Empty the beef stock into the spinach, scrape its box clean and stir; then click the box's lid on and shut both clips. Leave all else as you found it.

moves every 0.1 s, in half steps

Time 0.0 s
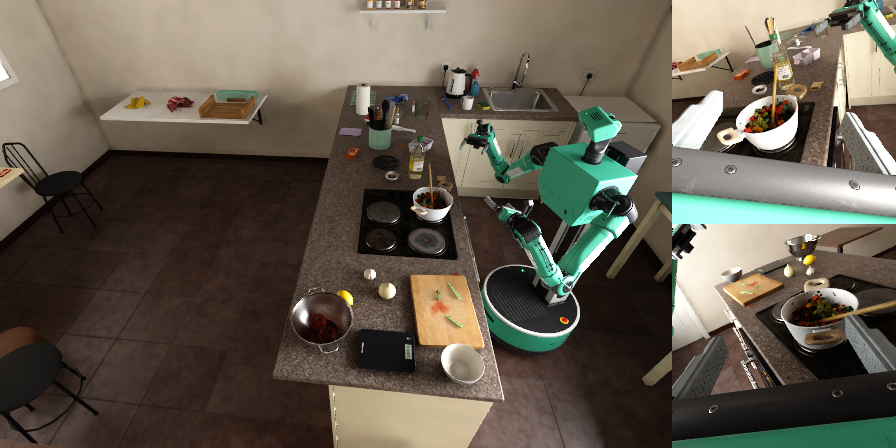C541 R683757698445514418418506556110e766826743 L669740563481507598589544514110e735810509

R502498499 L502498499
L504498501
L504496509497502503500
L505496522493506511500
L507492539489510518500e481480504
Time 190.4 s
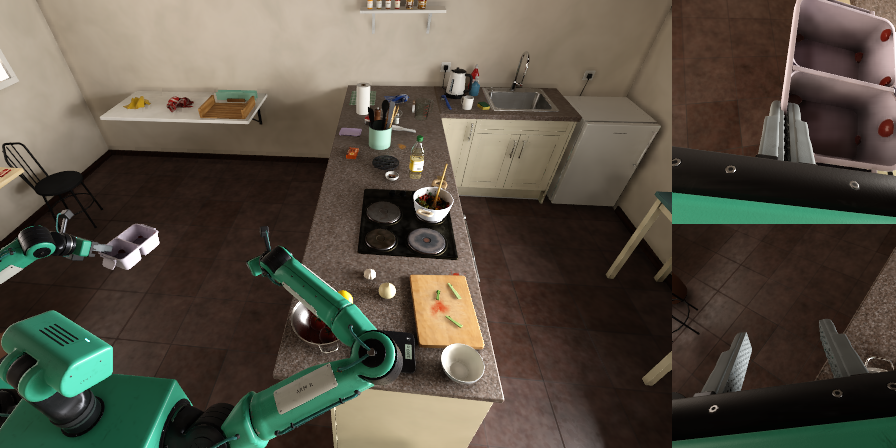C541 R433714458457563565583499555064e520683351 L307708470534572561591491459002e218701384

B507513500
B503506500
hold
hold
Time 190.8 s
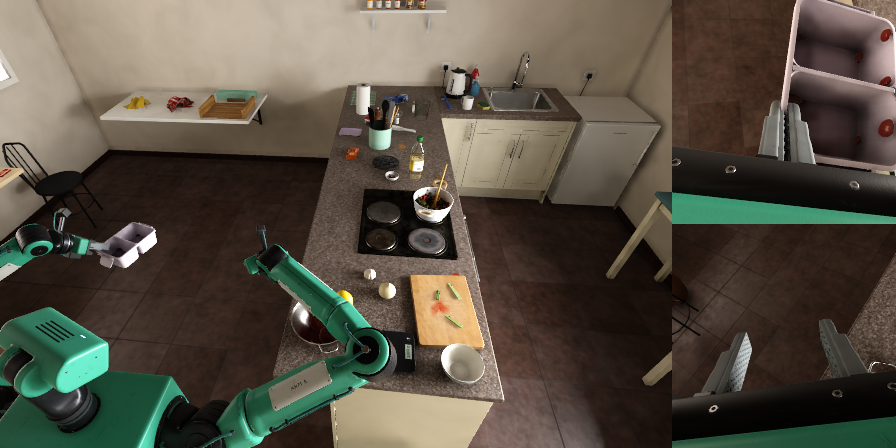C541 R431714459457562565583500555064e517683353 L305708471534572561591491459002e215701386

hold
hold
hold
hold
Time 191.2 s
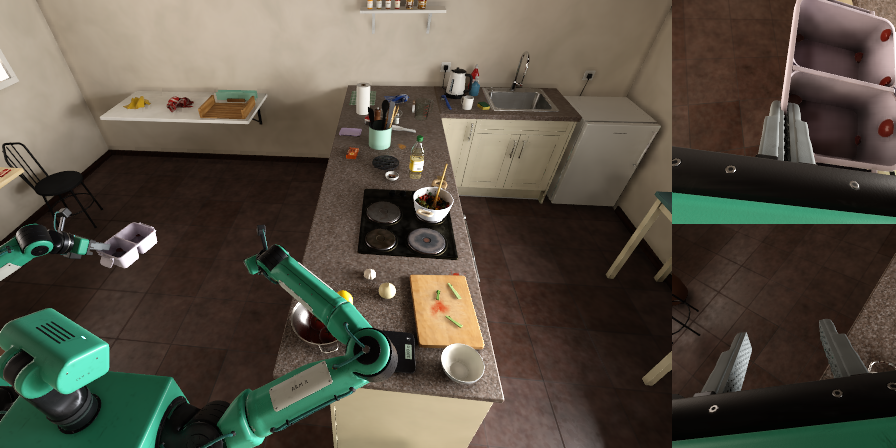C541 R431714460457562565583500555064e517683353 L305708471534572561591491459002e215701386

hold
hold
hold
hold
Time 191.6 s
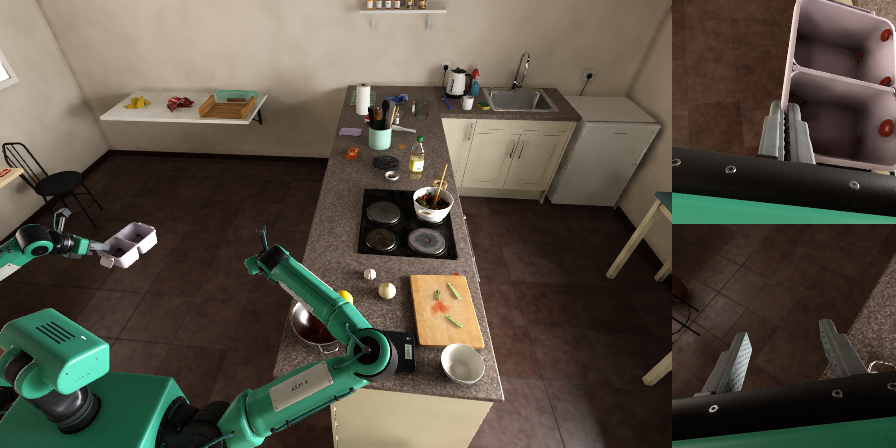C541 R431714459457562565583500555064e517683353 L305708471534572561591491459002e215701386

hold
hold
hold
B501500500
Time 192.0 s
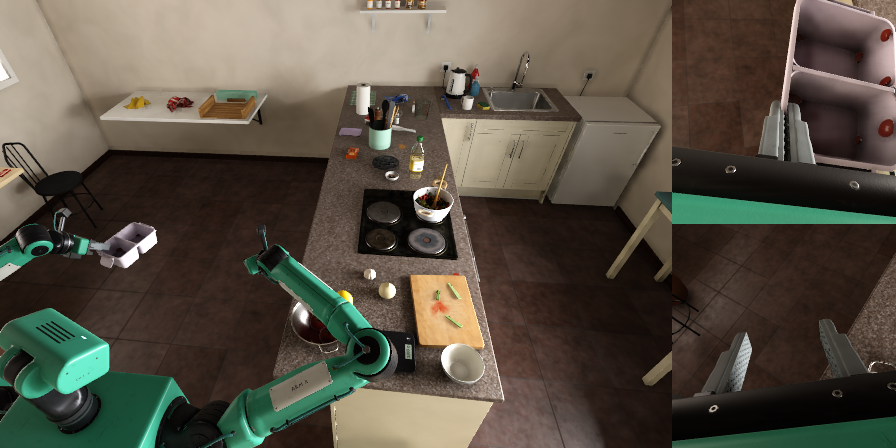C541 R431714459457562565583500555064e517683353 L305708471534572561591491459002e215701386

B506501500
B513502499
B520503499
B528505498
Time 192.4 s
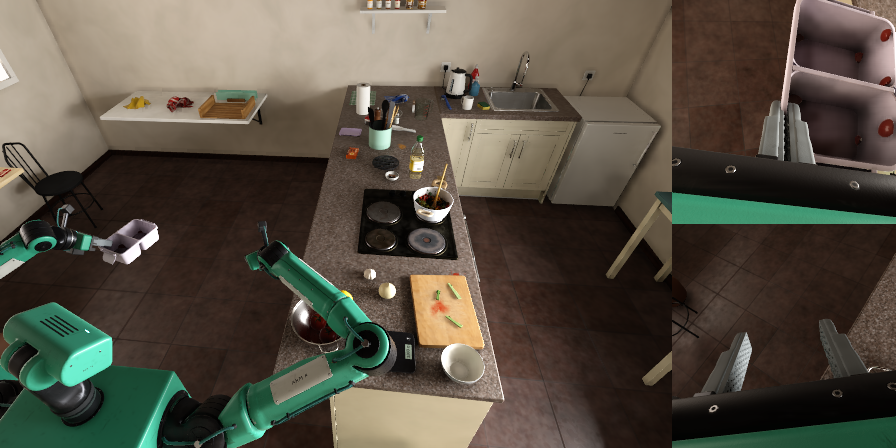C541 R432714465457562565583499555064e517683358 L305708477534571561591491459002e215701392

B534506498
B540506498
B546507498
B551508497
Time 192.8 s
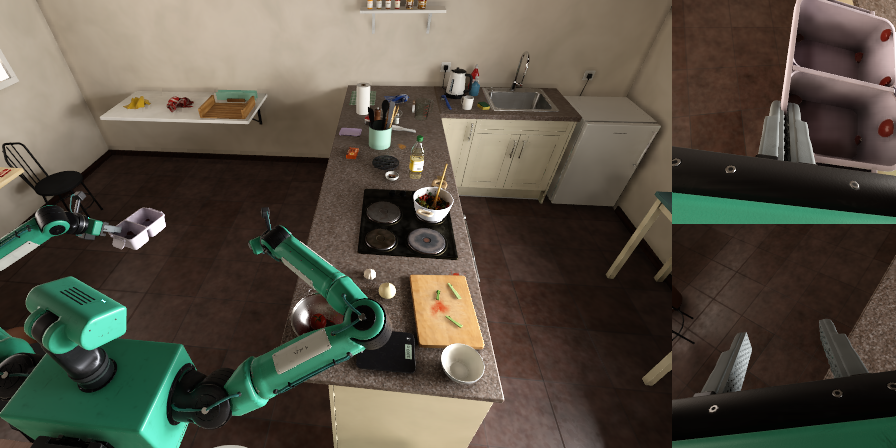C541 R432714480457562566584499555064e516683373 L305708492535572561591491459002e215701409

B555509496
B559509496
B561510497
B563510497
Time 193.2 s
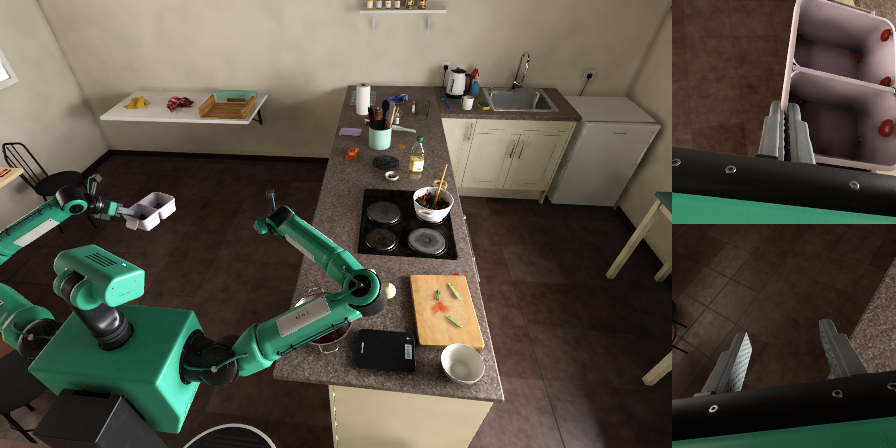C541 R432715507458562566584500554064e515683396 L306708521535572560590491458002e214701435

B564510496
B564509496
B561509496
B560509497
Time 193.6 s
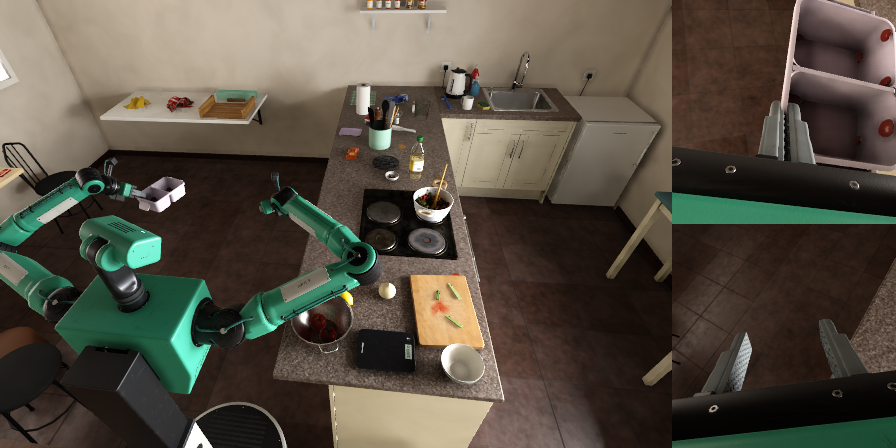C541 R433714533459562566585500553064e515683420 L307708548536572560590491457002e214701463

B556509497
B553509497
B549508497
B544507497
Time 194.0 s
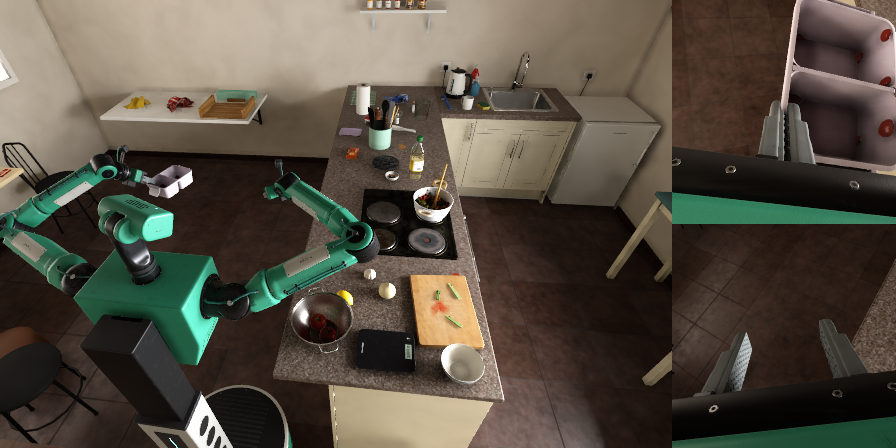C541 R434714554459562567585500552064e515683441 L308708570536572560589491456002e215701486

B538506498
B530505498
B525504499
B517502499
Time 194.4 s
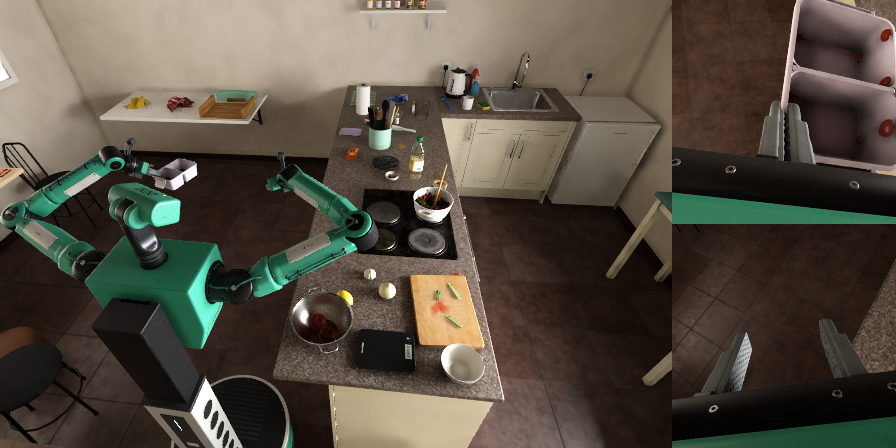C541 R434714566460562567586500552064e515683454 L309708583537572559589491456002e215701501

B510501499
hold
B504503498
B507506496
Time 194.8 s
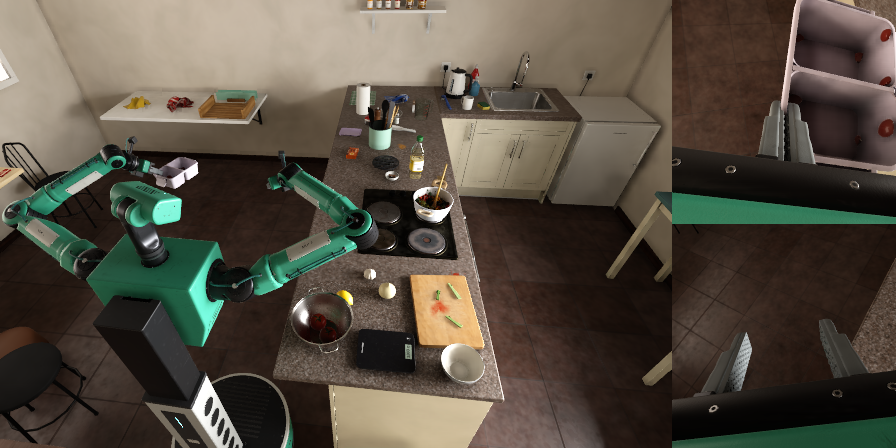C541 R435714567460562567586499551064e515683457 L309708584537571560589492455002e215701504

B513509492
B518511489
L499502506 B523514487
B527518484
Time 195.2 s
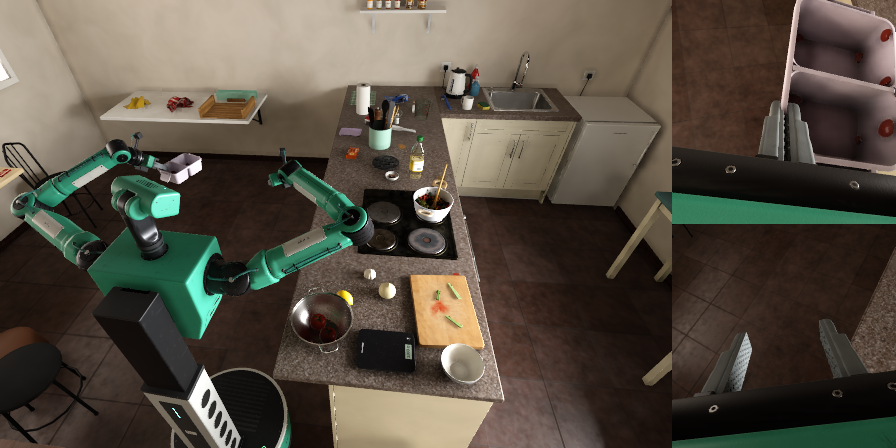C541 R436715574462562568587500549064e512683461 L311709596539572558587491452002e214701517

B531520482
B536522479
B540525477
B543528475
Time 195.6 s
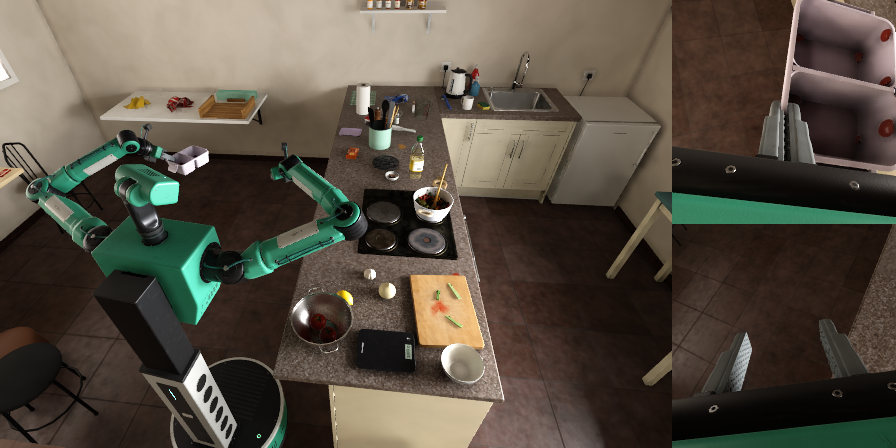C541 R438714585467562571590500543064e507683467 L314708615542572556584491447002e213701541

B547530473
B551531471
B554533469
B556534467
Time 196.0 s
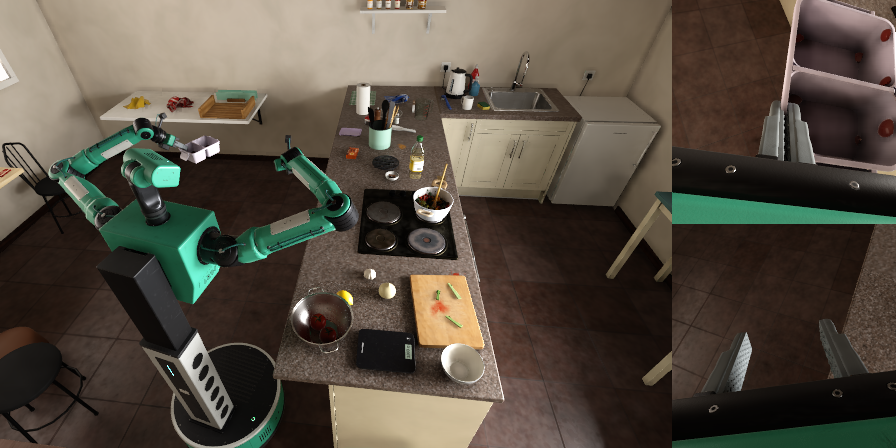C541 R441714602473562573594500535064e501683477 L321708642547572552579491440002e214701575

B559536466
B562538465
B562538464
B565539462
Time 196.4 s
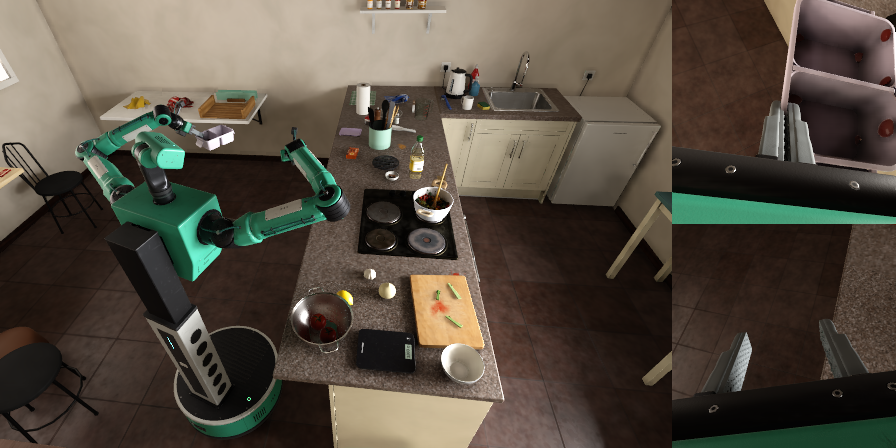C541 R448714620481562576597500525064e494683490 L332708673552572546573491432002e219701617

B565540463
R501498494 B567541462
B566540462
B567540461
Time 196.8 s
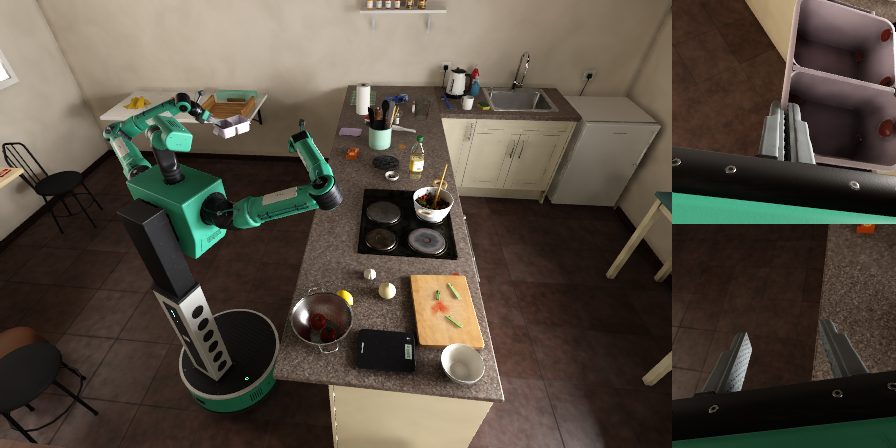C541 R455714637488562577599499516064e489683505 L345708701556572541566491425002e229701661

B567541461
B565540462
B564539463
B563538464
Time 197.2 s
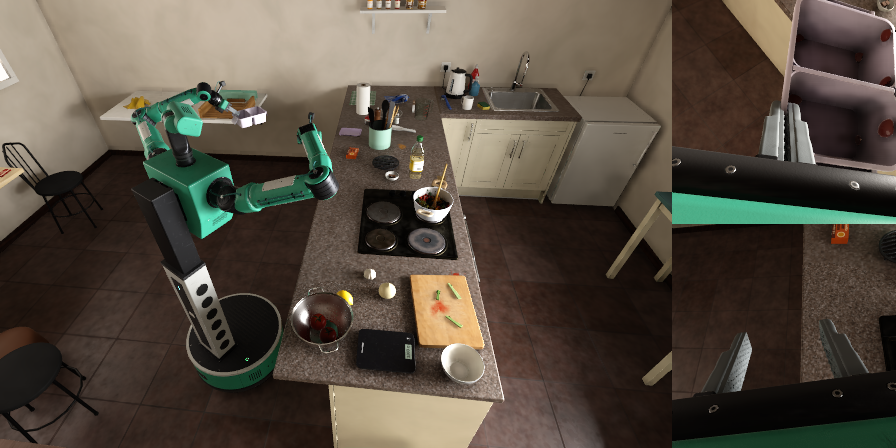C541 R468714657498562578600499503064e485683520 L366709734561572534556491418002e243701704

B561538465
B559537466
B555534468
B554533469
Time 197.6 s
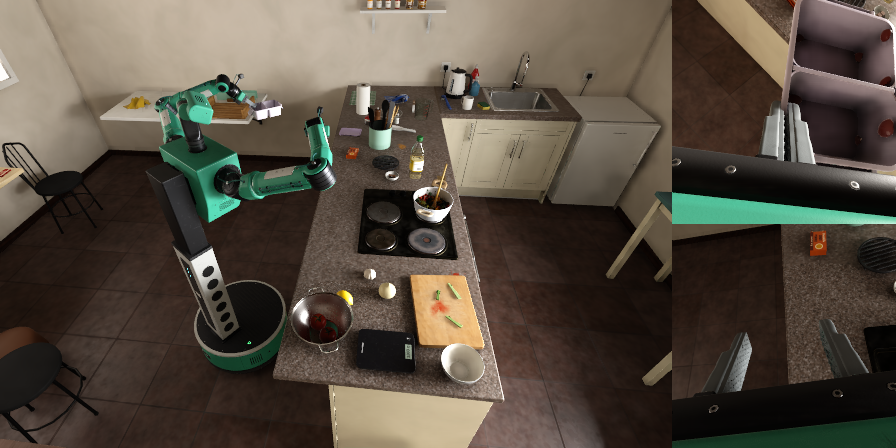C541 R479714672505562578600499494064e483683534 L385709758564572528548491413002e260701741

B551531471
B547529473
B543527475
B538524478
